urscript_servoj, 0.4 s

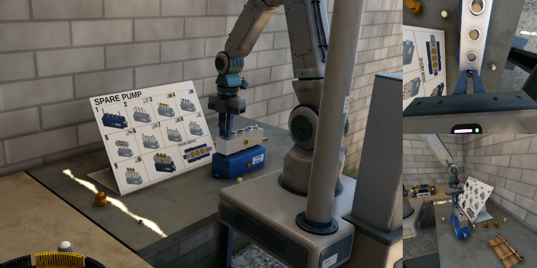R joints 3 13 2 133 -1 35 -109, 409 -11 150, 0 0 -100, -95 -31 0, 12. Torso joints 576. Base. Camera -537 845 587, 74 -59 -33, -61 -79 4
servoj([0.0588, 0.2182, 0.0305, 2.3161, -0.0114, 0.6099, -1.9028])
rq_move(227)
set_torso([0.576])
set_base([0.000, 0.000, 0.0000])

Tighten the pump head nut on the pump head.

servoj([-0.1450, 0.2191, -0.1877, 2.3208, 0.0627, 0.6025, -0.9917])
rq_move(255)
set_base([0.000, 0.000, -0.0001])
